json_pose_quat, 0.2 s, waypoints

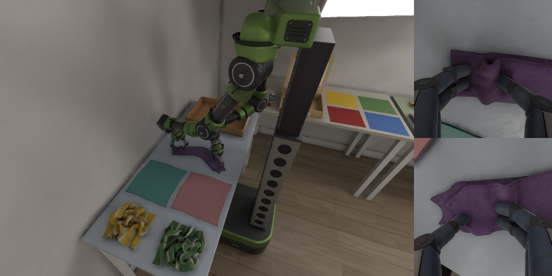R 232 91 821, 0 0 -100, 82 -57 0, 39, tips 0 -30 145, 12 26 146, -12 28 147. L 505 63 820, 0 0 -100, -92 -40 0, 39, tips 0 29 145, 12 -26 146, -12 -28 147. Base. Camera -19 896 1760, 27 -70 -66, -93 -36 0
{"right": {"position": [0.232, 0.091, 0.821], "rotation": [0.000, -0.886, -0.463, 0.000], "gripper": 0.039, "thumb": [0.000, -0.030, 0.145], "index": [0.012, 0.026, 0.146], "middle": [-0.012, 0.028, 0.147]}, "left": {"position": [0.505, 0.063, 0.820], "rotation": [0.001, 0.836, -0.549, 0.002], "gripper": 0.039, "thumb": [0.000, 0.029, 0.145], "index": [0.012, -0.026, 0.146], "middle": [-0.012, -0.028, 0.147]}, "base": [0.000, 0.000, 0.000]}

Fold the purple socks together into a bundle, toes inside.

{"right": {"position": [0.226, 0.094, 0.820], "rotation": [0.000, -0.887, -0.462, 0.000], "gripper": 0.050, "thumb": [0.000, -0.033, 0.145], "index": [0.012, 0.033, 0.146], "middle": [-0.012, 0.034, 0.147]}, "left": {"position": [0.511, 0.066, 0.819], "rotation": [-0.005, 0.836, -0.549, 0.002], "gripper": 0.053, "thumb": [0.000, 0.039, 0.145], "index": [0.012, -0.031, 0.146], "middle": [-0.012, -0.032, 0.147]}}
